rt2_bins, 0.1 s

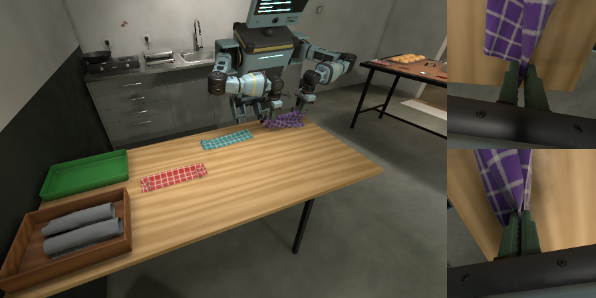R 396 -104 80, -7 5 -100, 99 -7 -7, 3. L 400 98 81, -9 -5 -99, -99 6 9, 9. Base. Camera 1360 -748 681, -76 26 -59, 35 94 -4

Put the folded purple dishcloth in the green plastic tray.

0 128 128 123 128 128 128 250 128 128 123 128 128 128 244 128 128 128
